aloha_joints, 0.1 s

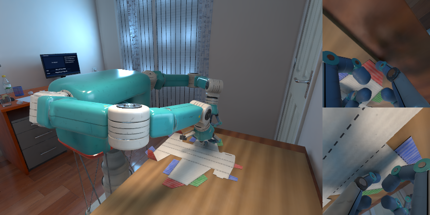R joints 96 22 -84 82 99 -49 -12, 460 122 820, 2 51 -86, 2 86 51, 5, tips 0 1 123, 19 0 91, 0 19 91, -19 0 91. L joints 63 68 -51 113 96 -83 -36, 433 242 826, -2 -27 -96, 3 96 -27, 14, tips 0 8 127, 19 0 91, 0 -19 91, -19 0 91. Torso joints 312. Base. Camera 615 -522 1220, -48 81 -34, 87 50 -3
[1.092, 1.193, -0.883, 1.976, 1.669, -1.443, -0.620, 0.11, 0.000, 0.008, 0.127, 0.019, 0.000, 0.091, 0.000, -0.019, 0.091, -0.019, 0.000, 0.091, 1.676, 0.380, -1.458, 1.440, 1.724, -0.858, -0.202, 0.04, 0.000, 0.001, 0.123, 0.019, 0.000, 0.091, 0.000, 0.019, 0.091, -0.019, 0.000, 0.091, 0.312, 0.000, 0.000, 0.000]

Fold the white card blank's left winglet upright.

[1.032, 1.207, -0.817, 1.961, 1.763, -1.359, -0.693, 0.05, 0.000, 0.001, 0.124, 0.019, 0.000, 0.091, 0.000, -0.019, 0.091, -0.019, 0.000, 0.091, 1.669, 0.377, -1.466, 1.437, 1.721, -0.861, -0.203, 0.19, 0.000, -0.018, 0.131, 0.020, 0.000, 0.091, 0.000, 0.020, 0.091, -0.020, 0.000, 0.091, 0.312, 0.000, 0.000, 0.000]
